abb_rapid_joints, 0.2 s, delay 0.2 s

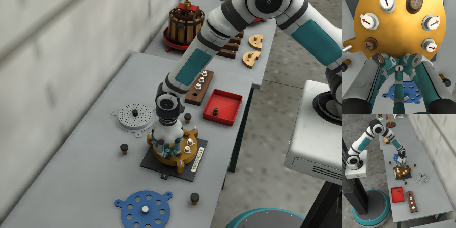R joints -17 44 108 0 28 -104, 535 145 77, 0 0 -100, -51 86 0, 13, tips 0 -14 146, 14 -5 146, 9 12 146, -8 12 146, -13 -5 146. Torso joints 833. Base. Camera 230 870 1010, 27 -67 -69, -92 -39 2
MoveAbsJ [-16.8,43.8,108.3,0.3,28.0,-104.2], vmax, fine, tool0;
g_MoveTo 12.8;
Set_thumb [0.0,-14.1,145.9];
Set_index [13.8,-4.6,146.1];
Set_middle [9.0,11.6,145.9];
Set_ring [-8.5,11.5,145.5];
Set_little [-13.2,-4.7,146.1];
Set_torso [833.0];
Set_base [0.0,0.0,0.0];

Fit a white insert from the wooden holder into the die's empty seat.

MoveAbsJ [-16.9,43.9,108.3,0.2,28.0,-104.3], vmax, fine, tool0;
g_MoveTo 26.9;
Set_thumb [0.0,-22.3,145.7];
Set_index [20.8,-6.9,145.8];
Set_middle [13.1,17.9,145.8];
Set_ring [-13.8,18.3,146.3];
Set_little [-21.4,-7.1,146.2];
Set_base [-0.1,0.0,0.0];
